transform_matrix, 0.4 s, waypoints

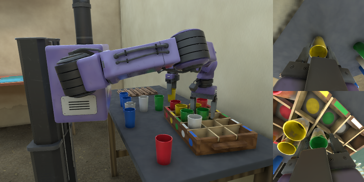R 527 12 80, 0 0 -100, 76 -65 0, 74. L 504 453 69, 0 0 -100, -64 -76 0, 54. Base. Camera 183 -761 384, 7 97 -24, 100 -8 -3
right matrix: 0.647 0.763 0.005 0.527 0.763 -0.647 0.001 0.012 0.004 0.003 -1.000 0.080; gripper: 0.074
left matrix: 0.765 -0.644 0.000 0.504 -0.644 -0.765 0.002 0.453 -0.002 -0.001 -1.000 0.069; gripper: 0.054
base: 0.000 0.000 0.000

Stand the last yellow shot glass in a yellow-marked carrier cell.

right matrix: 0.648 0.762 0.003 0.516 0.762 -0.648 0.002 0.005 0.004 0.001 -1.000 0.142
left matrix: 0.765 -0.644 -0.001 0.516 -0.644 -0.765 0.002 0.401 -0.002 -0.001 -1.000 0.117; gripper: 0.052
